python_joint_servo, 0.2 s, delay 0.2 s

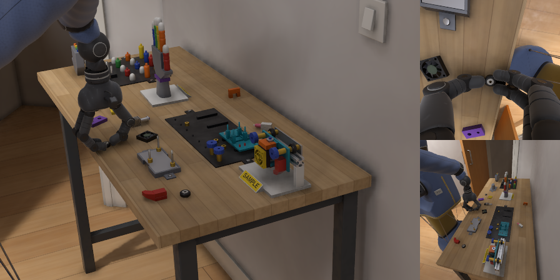R joints 132 23 -114 136 -58 21 4, 494 -32 3, 0 0 -100, -95 -30 0, 15, tips 0 -21 159, 15 15 160, -15 17 160. Torso joints 404. Base. Camera 449 -1667 759, 17 89 -42, 98 -21 -5
arm.servo_j([2.296, 0.399, -1.993, 2.378, -1.019, 0.374, 0.066])
arm.gripper.move(0.015)
arm.move_thumb(0.000, -0.021, 0.159)
arm.move_index(0.015, 0.015, 0.160)
arm.move_middle(-0.015, 0.017, 0.160)
torso.move(0.404)
base.move(0.000, 0.000, 0.000)

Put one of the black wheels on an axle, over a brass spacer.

arm.servo_j([2.337, 0.413, -1.982, 2.370, -1.021, 0.427, 0.055])
arm.gripper.move(0.011)
arm.move_thumb(0.000, -0.018, 0.158)
arm.move_middle(-0.015, 0.016, 0.159)
